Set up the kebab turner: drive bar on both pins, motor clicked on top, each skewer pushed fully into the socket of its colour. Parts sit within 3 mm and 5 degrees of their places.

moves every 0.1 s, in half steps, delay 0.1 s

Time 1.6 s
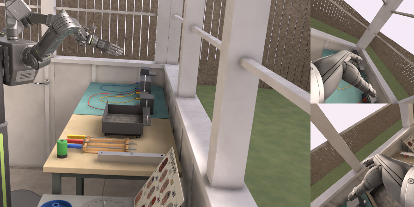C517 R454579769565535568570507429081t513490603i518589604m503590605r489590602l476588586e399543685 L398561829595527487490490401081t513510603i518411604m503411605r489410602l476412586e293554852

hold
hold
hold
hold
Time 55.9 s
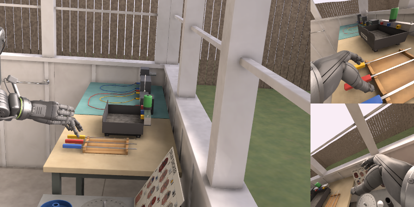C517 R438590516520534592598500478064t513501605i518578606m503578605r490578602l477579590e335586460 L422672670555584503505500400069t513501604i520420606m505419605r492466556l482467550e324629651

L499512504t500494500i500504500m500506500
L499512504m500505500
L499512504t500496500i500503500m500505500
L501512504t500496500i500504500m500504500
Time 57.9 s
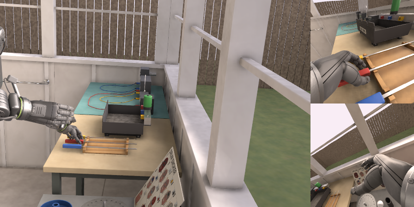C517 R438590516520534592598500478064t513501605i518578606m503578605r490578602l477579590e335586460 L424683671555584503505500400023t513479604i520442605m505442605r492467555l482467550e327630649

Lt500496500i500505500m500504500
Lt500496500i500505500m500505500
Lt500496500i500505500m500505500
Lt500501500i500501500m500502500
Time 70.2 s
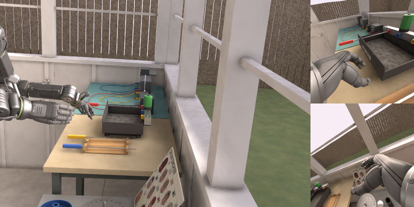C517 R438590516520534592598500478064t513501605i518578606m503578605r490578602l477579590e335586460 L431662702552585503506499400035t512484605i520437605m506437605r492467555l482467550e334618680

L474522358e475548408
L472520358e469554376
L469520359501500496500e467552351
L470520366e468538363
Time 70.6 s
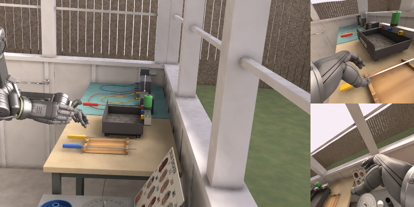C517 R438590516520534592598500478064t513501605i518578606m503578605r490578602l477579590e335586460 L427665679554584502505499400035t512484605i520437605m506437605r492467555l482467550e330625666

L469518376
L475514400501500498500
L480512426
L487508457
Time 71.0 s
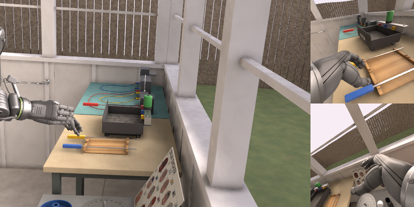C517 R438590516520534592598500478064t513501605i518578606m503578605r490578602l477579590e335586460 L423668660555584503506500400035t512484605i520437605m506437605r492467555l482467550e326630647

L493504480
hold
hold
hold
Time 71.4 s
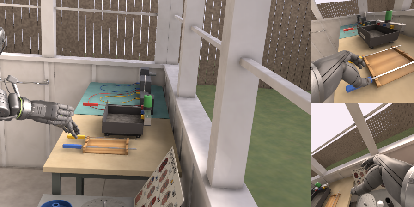C517 R438590516520534592598500478064t513501605i518578606m503578605r490578602l477579590e335586460 L422669656555584503506500400035t512484605i520437605m506437605r492467555l482467550e324631643

hold
hold
hold
L497500505
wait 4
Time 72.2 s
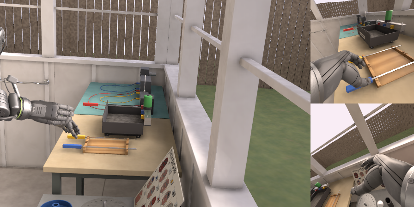C517 R438590516520534592598500478064t513501605i518578606m503578605r490578602l477579590e335586460 L422669656555584503505500400035t512484605i520437605m506437605r492467555l482467550e324631643

L501520502
L503540503m500501500
L505558503
L507566504t500499500i500501500m499500500
L505562503500500500500t501494499i500503499m500502499l500500499e516502502
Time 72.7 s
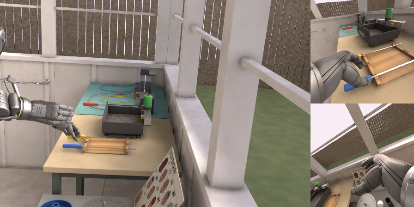C517 R438590516520534592598500478064t513501605i518578606m503578605r490578602l477579590e335586460 L423674656555584503505500400035t512484605i520437605m506437605r492467555l482467550e325631643

L503550503t500499500i500501500m499500500l501500500
L501532502m500501500
hold
L498506501500500500500
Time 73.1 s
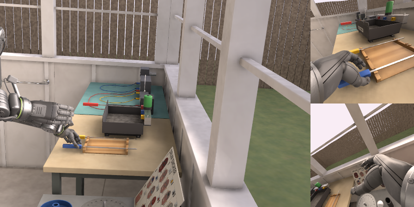C517 R438590516520534592598500478064t513501605i518578606m503578605r490578602l477579590e335586460 L424682656555583503505500400031t513482604i520438605m505438605r492467555l482467550e328631643

Lt500497500i500503500m500502500
Lt500495500i500505500m500504500
Li500505500m500504500
Lt500496500i500505500m500504500
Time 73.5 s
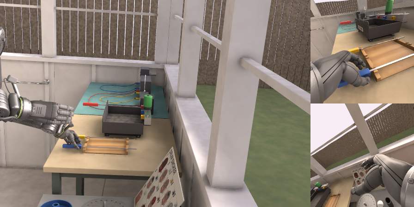C517 R438590516520534592598500478064t513501605i518578606m503578605r490578602l477579590e335586460 L424683656555584503505500400028t513481604i520440605m505440605r492467555l483467550e328631643

Lt500496500i500505500m500504500
Lt500496500i500505500m500504500
Lt500501500i500506500m500504500
Lt500501500i500506500m500504500
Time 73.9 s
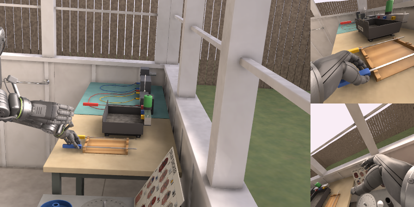C517 R438590516520534592598500478064t513501605i518578606m503578605r490578602l477579590e335586460 L424683656555584503505500400019t513477605i520447606m505445605r492467555l483467550e328631643

Li500506500m500504500
Li500501500m500504501
Lm500504500
Lm500505500
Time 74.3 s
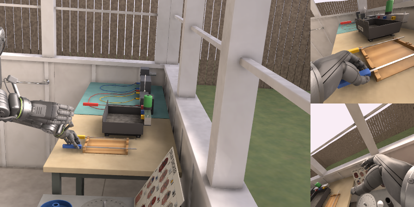C517 R438590516520534592598500478064t513501605i518578606m503578605r490578602l477579590e335586460 L424683656555584503505500400016t513479605i520451606m505450605r492467555l483467550e328631643

Lm500506500
Lt501488497i499506498m500504498r500500499l500500499
Lt502478493i498511496m500508495r500500498l500500498
Lt503471488i497514494m499512492r500500497
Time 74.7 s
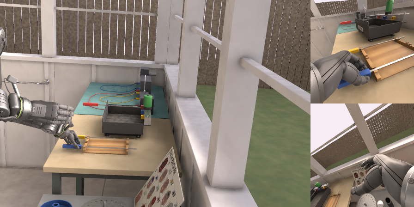C517 R438590516520534592598500478064t513501605i518578606m503578605r490578602l477579590e335586460 L424683656555584503505500400014t513479605i520451606m505453607r492467555l483467550e328631643

Lt503472489l500500498
Lr500500498l500500498
Lt503474490i499514494m500513493r500500498
L497500503r500500498l501500498
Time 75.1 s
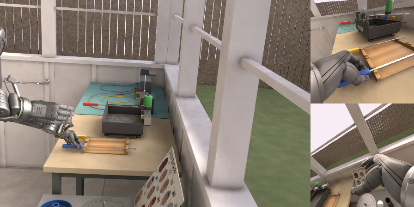C517 R438590516520534592598500478064t513501605i518578606m503578605r490578602l477579590e335586460 L424683656555584503505500400011t512476604i518452605m504452605r492467553l482467547e328631643

hold
Lr500500498l500500498
hold
L498488501
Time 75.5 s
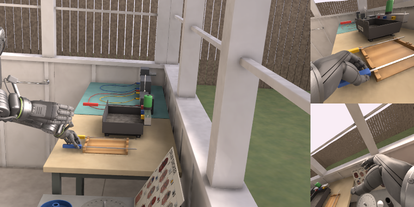C517 R438590516520534592598500478064t513501605i518578606m503578605r490578602l477579590e335586460 L424683657555584503505500400011t513476604i521453605m505452605r492467550l483467545e328631643

L497470503i496513495r500499498l500499498
L496448515501500498500
L495430536500500494500
L494418562500500492500e476490543
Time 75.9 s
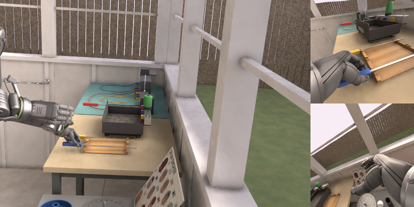C517 R438590516520534592598500478064t513501605i518578606m503578605r490578602l477579590e335586460 L424680657555584503505500400011t513477604i521453605m505453605r492466548l482466543e327631643

L491418587501500488500e472486559
L491422603502500486500t503473489r499499499l500499500e471482569
L488426613502500484500e471478571
L490428615500500484500e470474573
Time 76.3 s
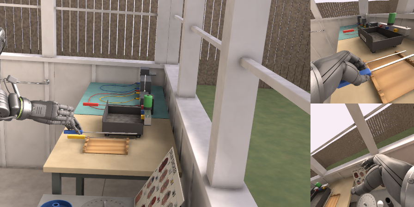C517 R438590516520534592598500478064t513501605i518578606m503578605r490578602l477579590e335586460 L423667669559581503505500400011t513477604i521453606m505453605r492466548l482466543e323629651

L489432619502500486500e474470574
L490440622501500490500m499512493r500499500e480468575
L491454628e488466575
L492466630500500500500e496462576
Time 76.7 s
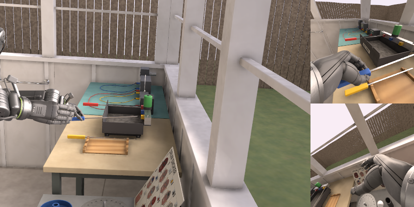C517 R438590516520534592598500478064t513501605i518578606m503578605r490578602l477579590e335586460 L422656687565576503505500400011t513477604i520453606m506453605r491465547l482465543e319625663

L493480635501500504500e503460575
L494488637500500508500e510458573
L494492637500500508500e516458573
L494492637499500510500e521456570
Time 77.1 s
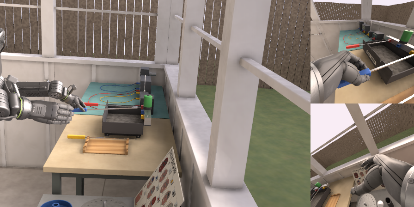C517 R438590516520534592598500478064t513501605i518578606m503578605r490578602l477579590e335586460 L421652709564577503505500400011t513477604i520453606m506453605r491464547l482465543e319619675

L495494635499498510500e526454567
L496496629501498513500e531454562
L500502618500498515500e539456554
L502508594500500515500
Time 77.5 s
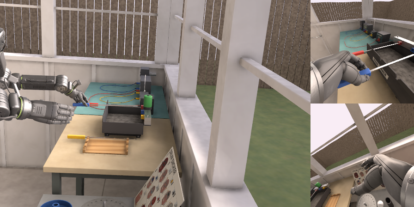C517 R438590516520534592598500478064t513501605i518578606m503578605r490578602l477579590e335586460 L420652730559581503505500400011t513477604i520453606m506453605r491464547l482465543e322611686

L504514561500500516500
L503512534501500513500
L501508513
hold
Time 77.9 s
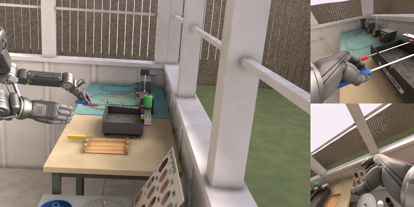C517 R438590516520534592598500478064t513501605i518578606m503578605r490578602l477579590e335586460 L421654743551586502505500400011t513477604i520453606m506453605r491464547l482465543e329607692

hold
hold
hold
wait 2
L499498498
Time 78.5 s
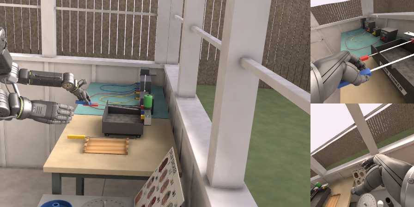C517 R438590516520534592598500478064t513501605i518578606m503578605r490578602l477579590e335586460 L421655743550586503505500400011t513477604i520453606m506453605r491464547l482465543e329607692

hold
L497496497
hold
hold
L498498499
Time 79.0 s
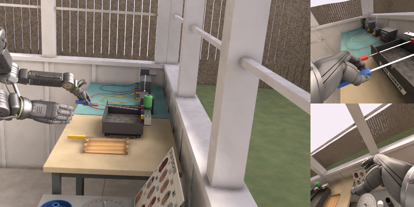C517 R438590516520534592598500478064t513501605i518578606m503578605r490578602l477579590e335586460 L421655743550586503505500400011t513477604i520453606m506453605r491464547l482465543e329607692

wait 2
L499504498
L501508498
L501512498
L500512500499502498500
L502512501
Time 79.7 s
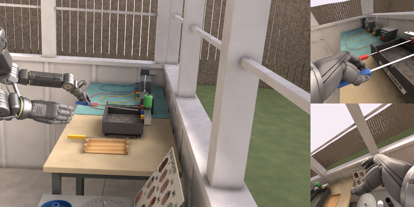C517 R438590516520534592598500478064t513501605i518578606m503578605r490578602l477579590e335586460 L421656743550587503505500400011t513477604i520453606m506453605r491464547l482465543e330607691

L502510501
L506506500
L509502498501500498500
L511500499
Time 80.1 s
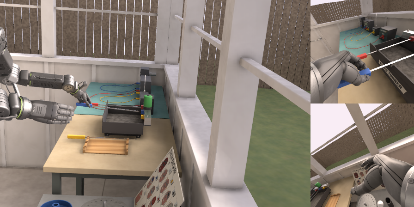C517 R438590516520534592598500478064t513501605i518578606m503578605r490578602l477579590e335586460 L422658743551586502504500400011t513477604i520453606m506453605r491464547l482465543e331608691

L513500499
L513498499
L513498499
L513500499
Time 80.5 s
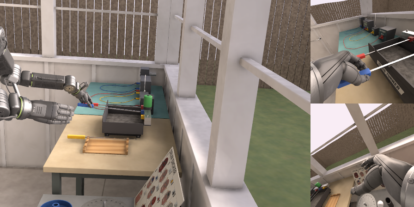C517 R438590516520534592598500478064t513501605i518578606m503578605r490578602l477579590e335586460 L424658743551586502504500400011t513477604i520453606m506453605r491464547l482465543e333608691

L510504501501500498500
L506508500501500496500
L502510499500500494500
L500512500500500494500
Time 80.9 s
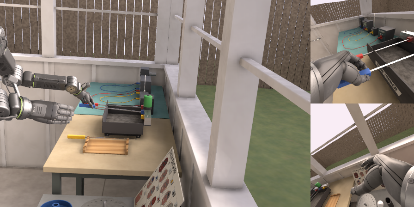C517 R438590516520534592598500478064t513501605i518578606m503578605r490578602l477579590e335586460 L426659743552586502504500400011t513477604i520453606m506453605r491464547l482465543e335609690

L498512499500500492500
L498512499
L498514499500500494500
L500512500502500494500
